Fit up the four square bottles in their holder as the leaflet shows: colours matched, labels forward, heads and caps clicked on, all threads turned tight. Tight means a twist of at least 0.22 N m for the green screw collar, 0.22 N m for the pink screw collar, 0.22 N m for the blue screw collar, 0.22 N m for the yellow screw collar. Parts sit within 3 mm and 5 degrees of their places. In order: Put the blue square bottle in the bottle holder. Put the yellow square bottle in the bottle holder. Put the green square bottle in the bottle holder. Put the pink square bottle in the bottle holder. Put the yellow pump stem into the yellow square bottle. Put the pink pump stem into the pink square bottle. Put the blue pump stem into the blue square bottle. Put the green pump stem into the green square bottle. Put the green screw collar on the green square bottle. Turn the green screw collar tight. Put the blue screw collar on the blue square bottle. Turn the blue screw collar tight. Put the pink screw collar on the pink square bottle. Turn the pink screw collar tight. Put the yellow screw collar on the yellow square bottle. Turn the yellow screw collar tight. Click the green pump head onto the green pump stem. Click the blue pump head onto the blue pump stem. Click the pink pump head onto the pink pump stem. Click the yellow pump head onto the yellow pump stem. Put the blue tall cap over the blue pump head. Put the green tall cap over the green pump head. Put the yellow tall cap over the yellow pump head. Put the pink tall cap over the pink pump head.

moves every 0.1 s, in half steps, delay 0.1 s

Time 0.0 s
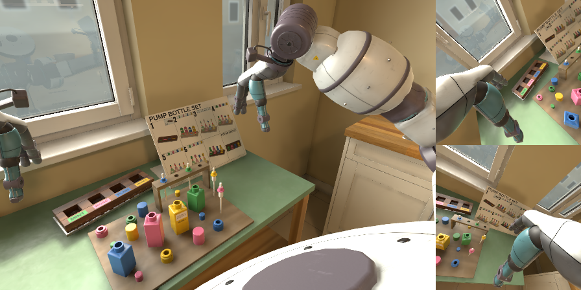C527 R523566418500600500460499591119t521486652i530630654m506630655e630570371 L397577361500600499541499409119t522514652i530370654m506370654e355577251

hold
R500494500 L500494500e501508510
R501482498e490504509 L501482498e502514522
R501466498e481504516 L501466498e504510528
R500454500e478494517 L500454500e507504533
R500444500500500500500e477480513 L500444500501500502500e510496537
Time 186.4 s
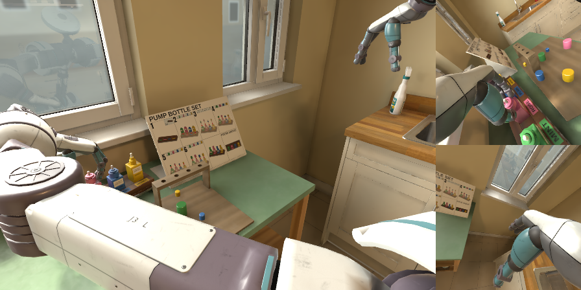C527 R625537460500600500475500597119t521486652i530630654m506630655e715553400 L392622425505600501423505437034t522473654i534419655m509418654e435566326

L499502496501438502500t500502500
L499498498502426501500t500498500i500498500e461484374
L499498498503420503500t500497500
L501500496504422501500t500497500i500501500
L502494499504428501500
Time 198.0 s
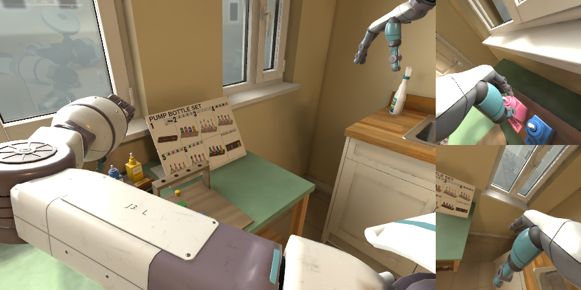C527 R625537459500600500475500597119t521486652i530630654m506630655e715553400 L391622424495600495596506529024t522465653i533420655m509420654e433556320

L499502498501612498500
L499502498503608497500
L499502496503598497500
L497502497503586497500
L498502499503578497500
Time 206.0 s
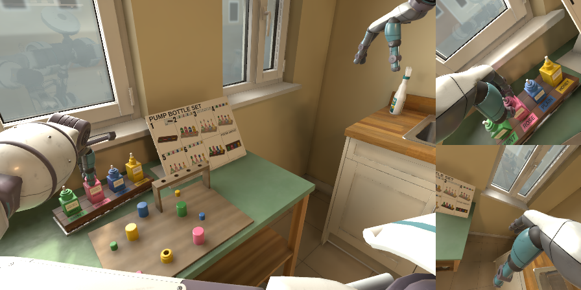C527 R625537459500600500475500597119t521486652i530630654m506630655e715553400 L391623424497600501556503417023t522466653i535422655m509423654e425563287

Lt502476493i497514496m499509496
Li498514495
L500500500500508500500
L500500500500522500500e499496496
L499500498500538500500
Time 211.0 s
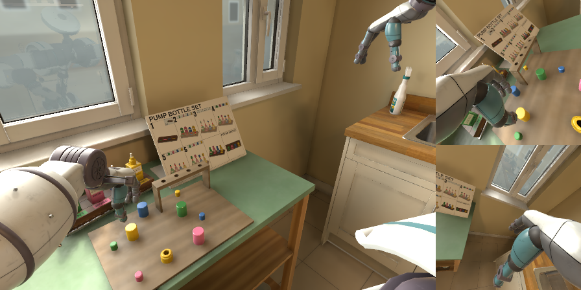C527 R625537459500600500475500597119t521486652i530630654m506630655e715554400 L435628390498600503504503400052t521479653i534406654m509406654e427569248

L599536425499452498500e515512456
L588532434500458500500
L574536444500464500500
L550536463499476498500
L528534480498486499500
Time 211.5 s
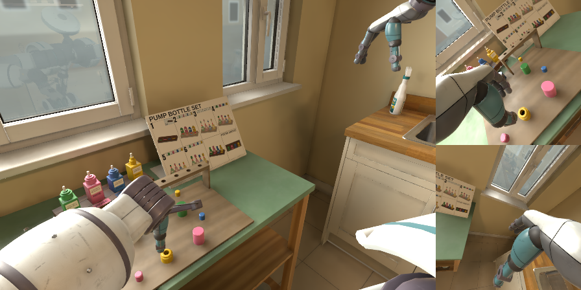C527 R625537459500600500475500597119t521486652i530630654m506630655e715554400 L459636372497600503543504410052t521479653i534406654m509406654e430571238

L509522493
hold
L500502500
hold
L500502500t500498500i500501500m500501500
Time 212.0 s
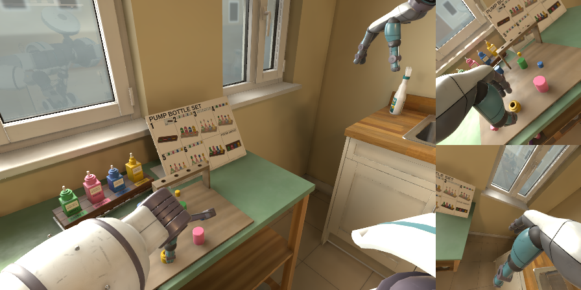C527 R625537459500600500475500597119t521486652i530630654m506630655e715554400 L463641369497600502548503413052t521479653i534406654m509406654e430571239

L498518501502500499500t500495500i500505500m500504500
L498536501t500495500
L498542501t500496500i500505500m500504500
L501534502t500496500i500505500m500504500
L500520500m500504500
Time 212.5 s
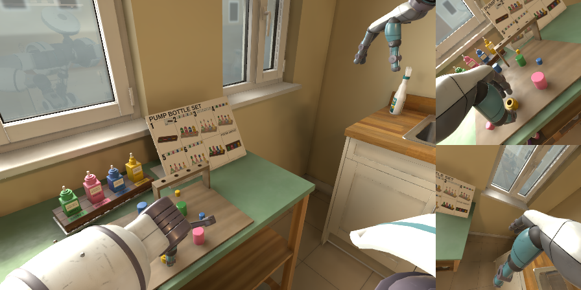C527 R625537459500600500475500597119t521486652i530630654m506630655e715554400 L463647369497600503548504413043t522474653i534411654m509410654e430571240

Lt500496500i500505500m500504500
Li500505500m500504500
Lt500496500i500505500m500504500
Lt500495500i500505500m500504500
Li500505500m500504500
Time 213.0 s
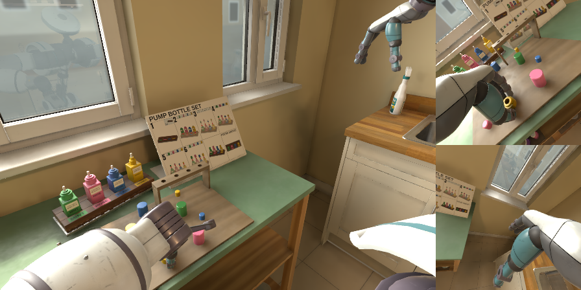C527 R625537459500600500475500597119t521486652i530630654m506630655e715554400 L463649369497600503548504413033t522471653i534419655m509416654e430571240

Lt500494500i500505500m500504501
Lt500499500i500499500m500504501
Lm500505500
Lt500492499i499504499m500502499
Lt501482496i499509498m499505497
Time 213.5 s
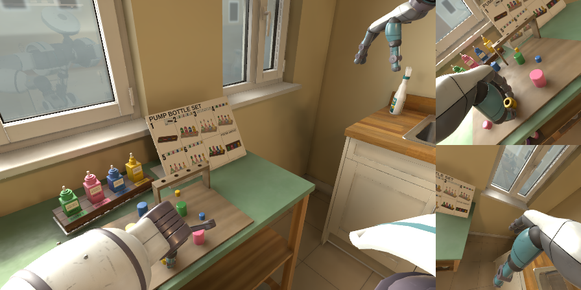C527 R625537459500600500475500597119t521486652i530630654m506630655e715554400 L463649369497600503548504413029t522470654i534421655m509422655e430571240

Lt502474493i498512497m499508496
L498502501t502473492i498512496m499510495
L499494502i498513496
L497480505m500510496
L494464510500494500500
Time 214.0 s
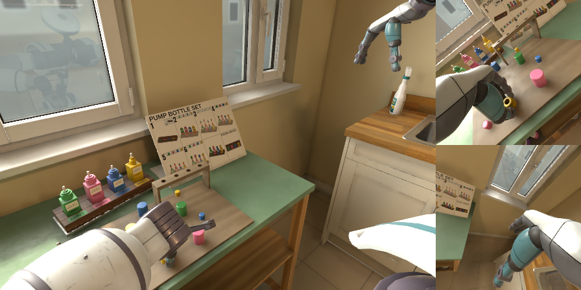C527 R625537459500600500475500597119t521486652i530630654m506630655e715554400 L463649369497600503548504413024t521467653i534423655m509422654e430571240

L484450531500480500500
L470442558500466500500
L457442585500452500500
L451446599500442500500
L447448606499436502500
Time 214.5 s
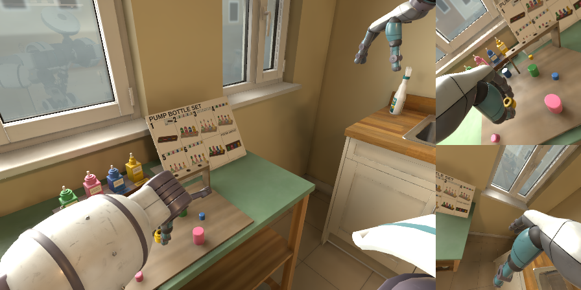C527 R625537459500600500475500597119t521486652i530630654m506630655e715554400 L457636380497600503566504425024t521467653i534423655m509422654e426570253

L443452609499434502500e494470666
L444454611499434502500e506464664
L444452611499434502500
L446456611499434502500e527470656
L444458611499434504500e536472652
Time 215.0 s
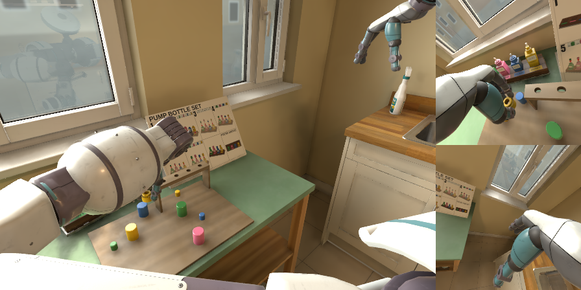C527 R625537459500600500475500597119t521486652i530630654m506630655e715553400 L442624407497600500597503474024t521467653i534423655m509422654e425563293

L442454612499436504500e548476651
L443456609499436502500e558482648
L448456604501438502500e567478643
L452466594499442504500e577468634
L455468585499450504500e581468621
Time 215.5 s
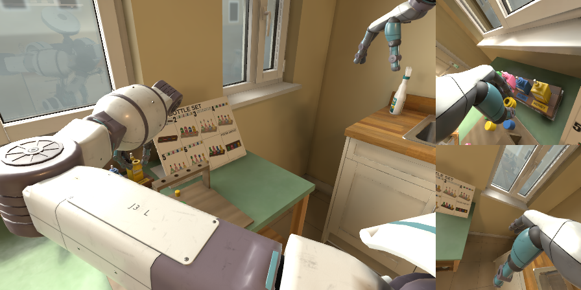C527 R625537459500600500475500597119t521486652i530630654m506630655e715554400 L427613435498600497595503531024t521467653i534423655m509422654e438557331

L461472575501456504500
L467488561501462504500t504476493i498514495
L475504544501472504500
L483514530501484504500
L491512513501492504500
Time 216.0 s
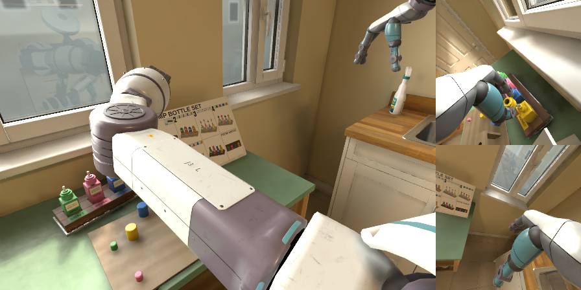C527 R625537459500600500475500597119t521486652i530630654m506630655e715554400 L418608453498600496577504563024t521467653i534423655m509422654e458555359

hold
hold
hold
L498504501499500502500
L496508501496500501500
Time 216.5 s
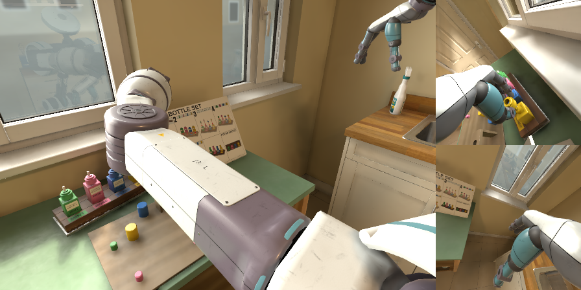C527 R625537459500600500475500597119t521486652i530630654m506630655e715554400 L417610454497600496575505566024t521467653i534423654m509422654e460556362

L498520501
L498526501
L500528500
L500524500
L500520500
